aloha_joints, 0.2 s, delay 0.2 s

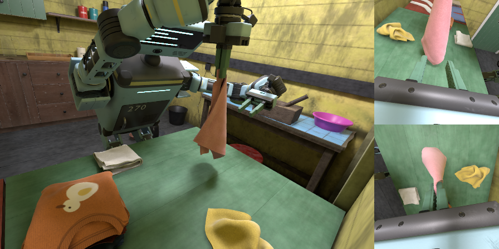R joints 161 0 -90 42 117 -113 -48, 564 -30 1138, 2 6 -100, 99 10 3, 3. L joints 112 55 -58 92 136 -71 -55, 553 183 991, 0 -91 -41, -100 0 0, 40. Torso joints 270. Base. Camera 888 -439 1203, -66 63 -41, 65 75 12
[1.952, 0.953, -1.015, 1.607, 2.369, -1.239, -0.965, 0.37, 2.811, 0.007, -1.567, 0.731, 2.040, -1.964, -0.830, 0.03, 0.270, 0.000, 0.000, 0.000]

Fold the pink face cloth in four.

[1.940, 0.945, -1.011, 1.612, 2.368, -1.220, -0.971, 0.37, 2.761, 0.152, -1.489, 0.855, 2.068, -1.895, -0.927, 0.04, 0.270, 0.000, 0.000, 0.000]
